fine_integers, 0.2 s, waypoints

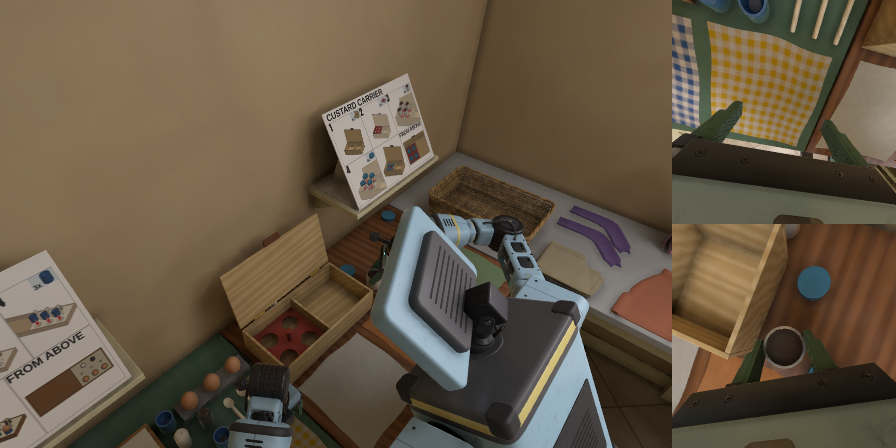R 571 -238 80, 39 26 -88, 56 -83 0, 52. L 402 342 149, 0 0 -100, 0 -100 0, 110. Base. Camera 15 581 1141, 51 -57 -65, -75 -67 0
57064,-23754,8022,-27957,-8521,-6932,5233,40162,34246,14884,-31415,-2,1,11000,0,0,0

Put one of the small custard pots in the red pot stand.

56679,-23440,12721,-27918,-8676,-6897,4654,40146,34249,14885,-31416,-2,-1,11000,0,-24,-2
